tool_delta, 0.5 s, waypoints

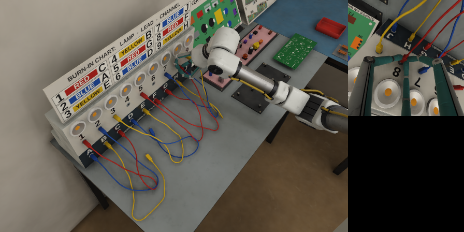R 31 804 804, -45 79 41, -67 0 -74, 7, tips 0 -16 199, 5 4 197, -5 4 197. Base. Camera 957, 1 82 58, 100 -1 0

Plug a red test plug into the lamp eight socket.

R486502507500484500527t500536483i482475486m517474486 B500500500
